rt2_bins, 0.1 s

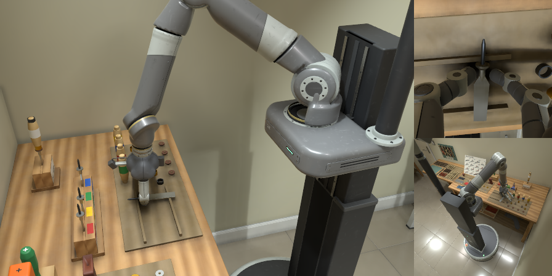R 520 -167 884, 4 -6 -100, -14 -99 5, 19, tips 0 -23 176, 30 125 157, 0 20 178, -30 122 160. Base. Camera 631 819 1721, -26 -80 -54, -95 31 1

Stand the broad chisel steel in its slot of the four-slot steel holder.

0 128 128 127 128 128 128 223 128 128 128 128 128 128 128 128 128 128 128 128 128 128 128
